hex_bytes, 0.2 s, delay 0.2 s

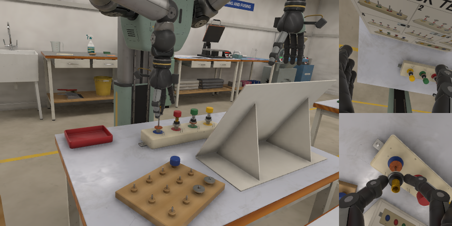R -17 241 770, 1 100 0, 24 0 97, 23, tips 0 -21 145, 23 104 128, 0 20 146, -23 104 128. L 379 45 799, 0 100 0, -76 0 -65, 126, tips 0 76 145, 23 -74 147, 0 -74 147, -23 -74 147. Base. Camera 357, 2 30 95, 100 -7 0

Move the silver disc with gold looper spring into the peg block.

7E77C67A27FB7FF7E3EE3800800800800800800800800800800800800800800800800800800000800800800800800800800800800800800800800800800
